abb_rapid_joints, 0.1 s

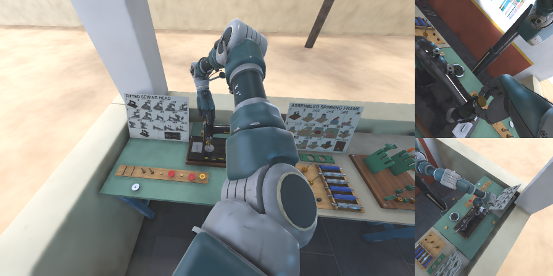R joints -60 126 2 58 -24 94 11, 383 -524 302, -4 3 -100, -73 68 5, 22, tips 16 28 124, 24 65 126, 6 65 126, -10 40 66, -21 39 60. Torso joints 840. Base. Head -57 50. Camera 97 -70 797, 35 -53 -77, -84 -55 0
MoveAbsJ [-60.2,125.6,2.3,57.9,-23.9,94.4,11.0], vmax, fine, tool0;
g_MoveTo 22.3;
Set_thumb [15.5,27.6,124.3];
Set_index [24.0,64.8,126.2];
Set_middle [6.1,64.9,125.9];
Set_ring [-9.9,40.4,65.9];
Set_little [-21.4,38.8,59.8];
Set_torso [840.2];
Set_base [0.0,0.0,0.0];
Set_head [-56.7,50.1];

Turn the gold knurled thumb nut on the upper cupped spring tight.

MoveAbsJ [-57.3,120.9,0.9,57.5,-15.4,91.6,25.9], vmax, fine, tool0;
g_MoveTo 5.2;
Set_thumb [14.5,29.6,124.3];
Set_index [24.0,62.1,125.2];
Set_middle [6.0,60.8,124.9];
Set_ring [-9.9,40.4,65.2];
Set_little [-21.0,39.3,59.5];
